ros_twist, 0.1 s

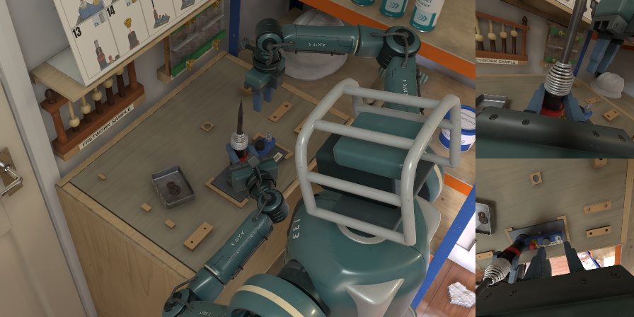R 453 -309 1074, -1 0 -100, 2 -100 0, 36. L 430 -179 1030, 86 -50 -8, -50 -87 0, 34. Base. Camera -122 599 2101, 38 -53 -76, -79 -61 4

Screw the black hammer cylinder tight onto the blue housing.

right_twist: {linear: {x: 0.000, y: 0.000, z: 0.000}, angular: {x: 0.00, y: 0.00, z: 0.00}}
right_gripper: {position: 0.036}
left_twist: {linear: {x: -0.012, y: -0.009, z: 0.001}, angular: {x: 0.01, y: 0.00, z: -1.59}}
left_gripper: {position: 0.026}
cmd_vel: {linear: {x: 0.000, y: 0.000}, angular: {z: 0.00}}
